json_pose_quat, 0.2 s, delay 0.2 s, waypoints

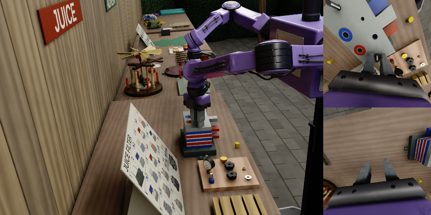R 425 -297 1032, 1 0 -100, 13 99 0, 38. L 501 32 984, 0 0 -100, -60 80 0, 21. Base. Camera 761 1123 1548, -10 -91 -40, -99 15 -8
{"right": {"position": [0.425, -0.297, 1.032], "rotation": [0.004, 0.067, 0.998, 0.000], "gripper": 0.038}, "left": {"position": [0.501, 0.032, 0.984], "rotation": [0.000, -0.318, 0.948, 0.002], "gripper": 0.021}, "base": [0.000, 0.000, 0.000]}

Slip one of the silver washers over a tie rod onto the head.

{"right": {"position": [0.426, -0.297, 1.032], "rotation": [0.001, 0.067, 0.998, 0.000]}, "left": {"position": [0.501, 0.032, 0.982], "rotation": [0.000, -0.318, 0.948, 0.000], "gripper": 0.030}}
